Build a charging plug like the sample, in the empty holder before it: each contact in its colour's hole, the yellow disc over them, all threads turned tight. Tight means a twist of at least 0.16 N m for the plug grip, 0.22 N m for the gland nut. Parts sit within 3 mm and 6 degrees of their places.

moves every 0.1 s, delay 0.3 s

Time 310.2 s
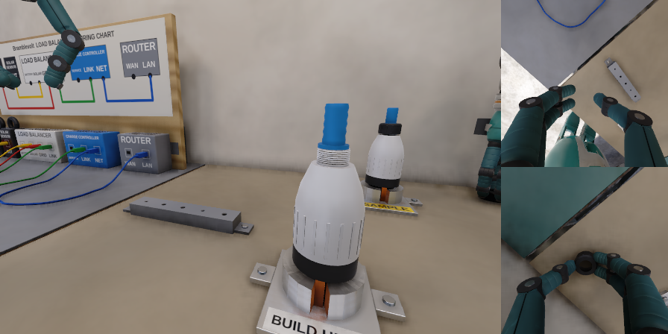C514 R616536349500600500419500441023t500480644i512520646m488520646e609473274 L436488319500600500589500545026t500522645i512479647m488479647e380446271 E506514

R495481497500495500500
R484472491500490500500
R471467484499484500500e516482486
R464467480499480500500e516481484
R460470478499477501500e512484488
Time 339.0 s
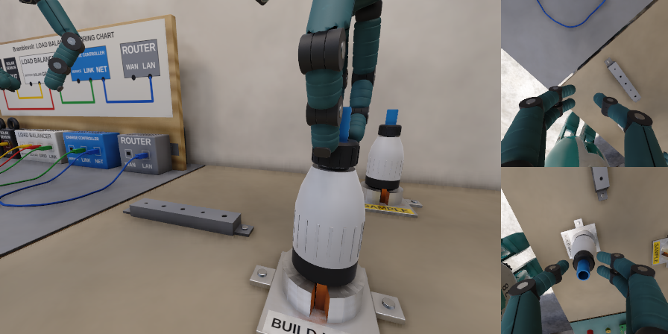C514 R516502292500600501532499595041t500468646i512526646m488526646e590438279 L435489319500600500589500545026t500522645i512479647m488479647e380446271 E506514

R501500500500443500500
R501500500499444500500t500501500
R500501501499444499500e500508503
R500501501500443500500
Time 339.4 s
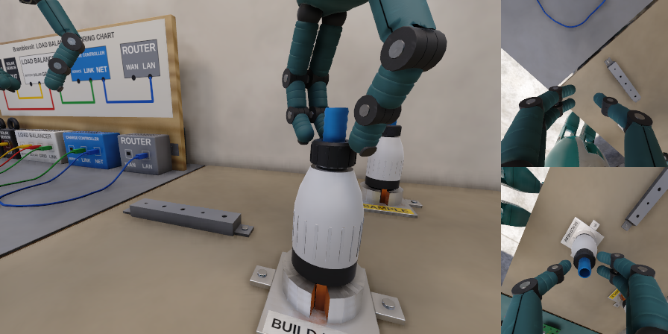C514 R516502292499600501451499587037t500472645i512526647m488526646e591443280 L436489319500600500589500545026t500522645i512479647m488479647e380446271 E506514

R500500501500443500500
R500500500499444500500
R500500500499444499500e499508503
R500501501500443500500
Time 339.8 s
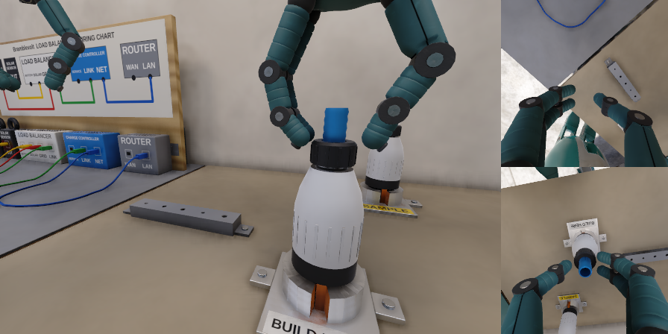C514 R516502292499600500403499522036t500473646i512526647m488526646e591447282 L436489319500600500589500545026t500522645i512479647m488479647e380446271 E506514

R500500501500443500500
R500500500499443500500e498506502
R499500500499444500500
R499500500500444500500
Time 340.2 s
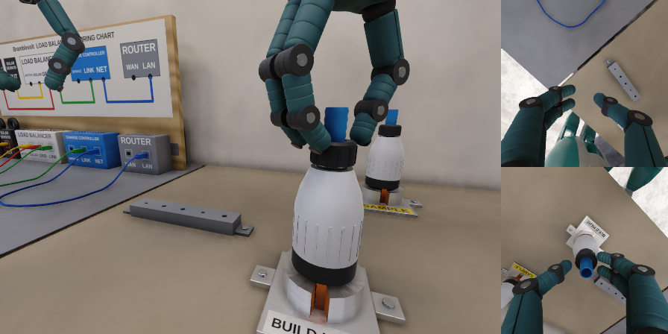C514 R516502293499600500418499443036t500473646i512526647m488526646e591451283 L436489319500600500589500545026t500522645i512479647m488479647e380446271 E506514

R499501500500443500500
R499500500500443500500
R499500500499444500500e497506502
R499500500499444499500
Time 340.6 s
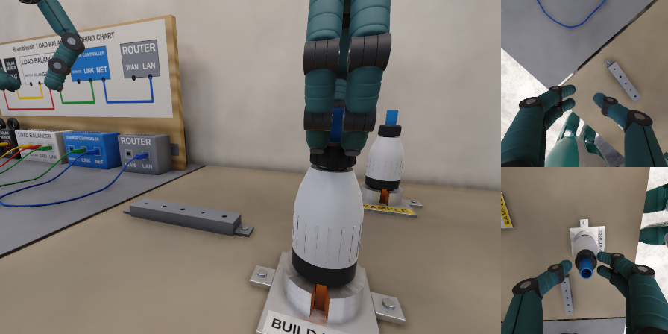C514 R516502293500600500487500401036t500473646i512526647m488526646e590455284 L435489319500600500589500545026t500522645i512479647m488479647e380446271 E506514

R500500500500443500500
R500501500500445500500
R500500500500455500500
R500500499499468500500e499501501
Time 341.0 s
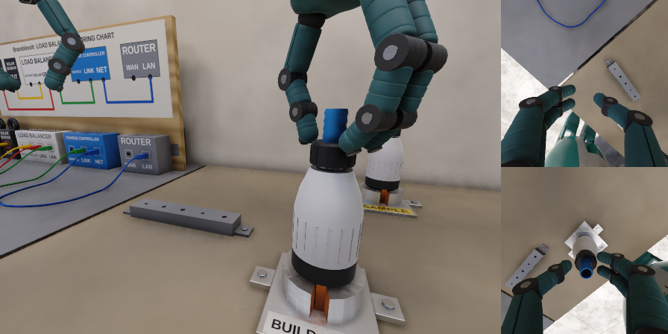C514 R516502293500600500565500424036t500473646i512526647m488526646e589458285 L435489319500600500589500545026t500522645i512479647m488479647e380446271 E506514

R499500499500483500500
hold
R500499500
hold
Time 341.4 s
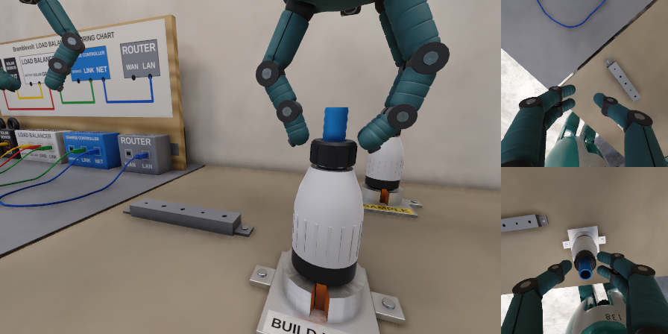C514 R516502292500600500593500464036t500473646i512526647m488526646e589460285 L435489319500600500589500545026t500522645i512479647m488479647e380447271 E506514

Rt500504500i500496500m500497500
Rt500505500i500495500m500496500
Rt500505500i500495500m500496500
Rt500505500i500495500m500496500
R500500500500501500500t500505500i500495500m500496500
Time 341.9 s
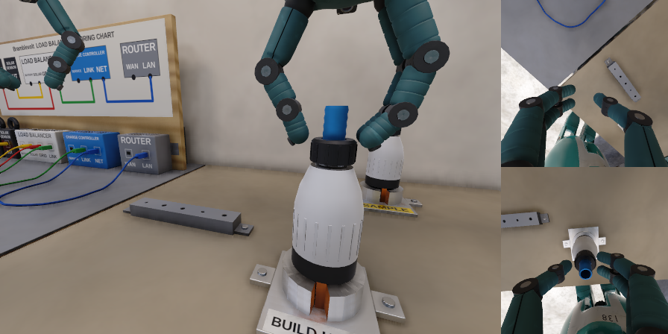C514 R516502293500600500593500464033t500475646i512524647m488525646e589459285 L436489319500600500589500545026t500522645i512479647m488479647e380446271 E506514

R500500500500502500500t500500499i500495500m500496500
R500500500500507500500t500505498i500497499m500497499
R500501500500526500500t500516494i500490496m500490497
R500501501500545500500t500525489i500483493m500483494e503483496
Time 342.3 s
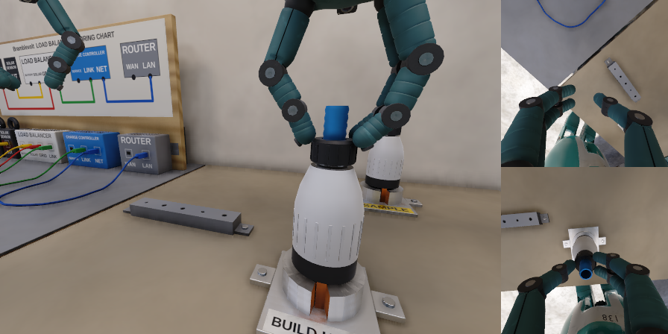C514 R516502293500600500593500463025t500479646i512520647m488521647e589459285 L436489319500600500589500545026t500522645i512479647m488479647e380446271 E506514

R501501501500554500500t500520492i500486495m500485495
R501502501500557500500t500513495m500489496e504485496
R501502501500557500500m500488496
R501502501501557500500t500514494i500487496
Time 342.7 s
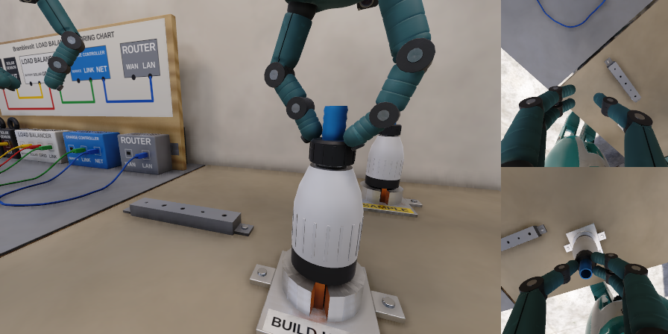C514 R516501293501600500567500426014t500486643i512516645m488518645e590454284 L436489319500600500589500545026t500522645i512479647m488479647e380446271 E506514

R501502500501557500500t500515493i500487495m500487495
R500502500501556500500e502491497
R500502501501556500500t500517492i500486494m500486495
R501502501501557500500
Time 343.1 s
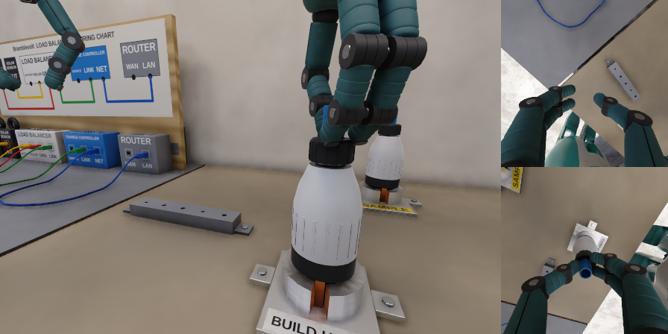C514 R516501293500600500490500400014t500486644i512516646m488518645e590450283 L435489319500600500589500545026t500522645i512479647m488479647e380446271 E506514

R501503501500557500500t500518491i500485494m500485494e502489496
R501503500500557500500
R501503500501557500500t500520490i500484494m500484494e502496498
R501502500501556500500i500483493m500483493
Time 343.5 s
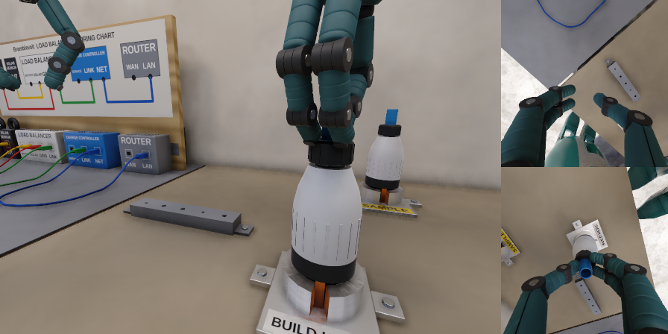C514 R516501293500600500420500440014t500486644i512515645m488517645e591446282 L435489319500600500589500545026t500522645i512479647m488479647e380446271 E506514

R501502501501556500500
R500502501501557500500
R500503500500557500500
R500503500500556500500e499490497
